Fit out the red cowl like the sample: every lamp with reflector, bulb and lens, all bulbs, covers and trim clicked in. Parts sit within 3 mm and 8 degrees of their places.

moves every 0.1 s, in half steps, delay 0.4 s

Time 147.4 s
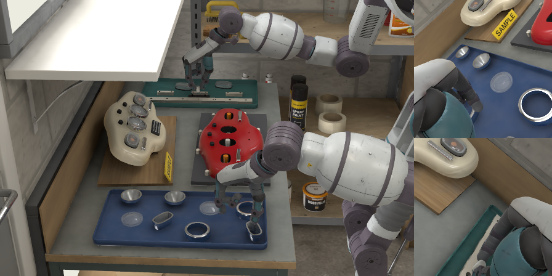C528 R489711741500600501401500489000t522544653i524573655m509555579e623688747 L514711551500600500588500452041t522484653i521400655m508446593e645674514

R530470406e515518459
R535486400498498502500
R535490400
R535496398500500502500
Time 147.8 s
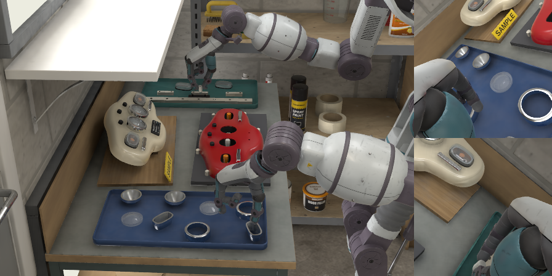C528 R492707733499600500401499489000t522544653i524573655m509555579e625690743 L514711551501600500588499452041t522484653i521400655m508446593e645674514

R533498398500500502500
R535500398
R533500398
R533504400498500502500
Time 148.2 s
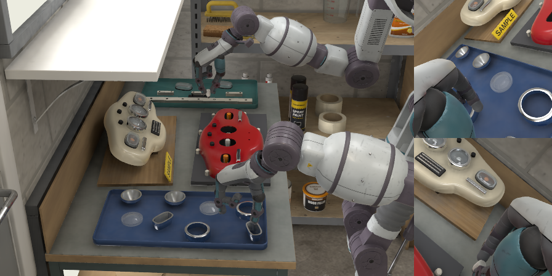C528 R499702712497600500401497489000t522544653i524573655m509555579e629694734 L514711551500600500588500452041t522484653i521400655m508446593e645674514

R533508400e520506477
R532514408500498502500e519502489
R527518424500498502500e519504479
R520526445e524504472
